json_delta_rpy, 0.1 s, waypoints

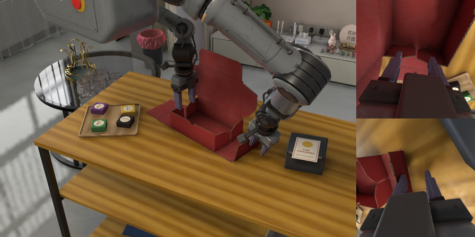R 379 -256 49, 28 33 -90, -5 -93 -36, 40. L 395 92 80, 1 0 -100, -100 5 -1, 60. Base. Camera -628 -902 933, 59 60 -54, 69 -72 -4

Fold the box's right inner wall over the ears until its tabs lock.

{"right": {"position": {"x": -0.4, "y": 9.4, "z": -8.2}, "rotation": {"roll": -0.6, "pitch": -0.1, "yaw": 0.0}, "grip": 0.47}, "left": {"position": {"x": -2.5, "y": 1.2, "z": -10.8}, "rotation": {"roll": 0.0, "pitch": 0.6, "yaw": 0.0}, "grip": 0.66}, "base": {"forward": 0.5, "left": -0.1, "turn_left": 0.0}}
